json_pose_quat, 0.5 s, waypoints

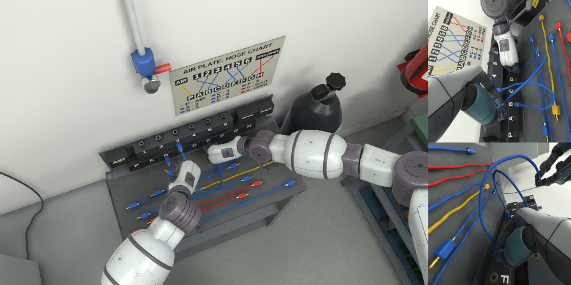R 821 -58 828, 65 5 -76, -2 100 6, 1, tips 22 44 153, 24 76 155, 9 56 78. L 723 114 958, 49 34 -81, -62 78 -5, 1, tips 21 -43 153, 25 -73 155, 9 -56 78. Base. Camera 347 153 2059, 36 -17 -92, -37 -93 2
{"right": {"position": [0.821, -0.058, 0.828], "rotation": [0.345, 0.001, 0.938, 0.030], "gripper": 0.001, "thumb": [0.022, 0.044, 0.153], "index": [0.024, 0.076, 0.155], "middle": [0.009, 0.056, 0.078]}, "left": {"position": [0.723, 0.114, 0.958], "rotation": [0.300, -0.319, 0.895, 0.081], "gripper": 0.001, "thumb": [0.021, -0.043, 0.153], "index": [0.025, -0.073, 0.155], "middle": [0.009, -0.056, 0.078]}, "base": [0.000, 0.000, 0.000]}

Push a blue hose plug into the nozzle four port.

{"right": {"position": [0.788, -0.063, 0.867], "rotation": [0.346, 0.002, 0.938, 0.026], "gripper": 0.006, "thumb": [0.022, 0.039, 0.153], "index": [0.024, 0.078, 0.155], "middle": [0.009, 0.055, 0.080]}, "left": {"position": [0.723, 0.114, 0.957], "rotation": [0.302, -0.290, 0.905, 0.072], "gripper": 0.000, "thumb": [0.024, -0.059, 0.148], "index": [0.027, -0.057, 0.149]}, "base": [0.000, -0.001, -0.001]}
